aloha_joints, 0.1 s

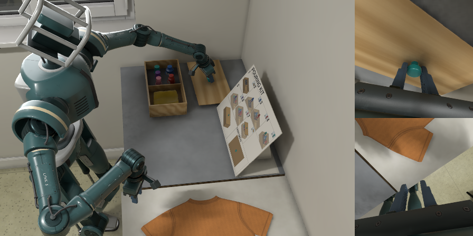R joints 58 62 -65 125 -104 94 66, 362 -247 168, 0 1 -100, -13 -99 -1, 30. L joints 58 57 -77 47 75 -50 32, 540 599 38, 29 22 -93, -59 80 1, 29. Torso joints 460. Base. Camera 629 -1031 1421, -11 69 -72, 99 17 1
[1.019, 0.998, -1.337, 0.828, 1.303, -0.875, 0.551, 0.26, 1.005, 1.085, -1.134, 2.176, -1.814, 1.649, 1.152, 0.27, 0.460, 0.000, 0.000, 0.000]

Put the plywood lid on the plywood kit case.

[1.075, 1.077, -1.320, 0.955, 1.272, -0.967, 0.592, 0.00, 1.005, 1.087, -1.134, 2.177, -1.815, 1.648, 1.152, 0.27, 0.460, 0.000, 0.000, 0.000]
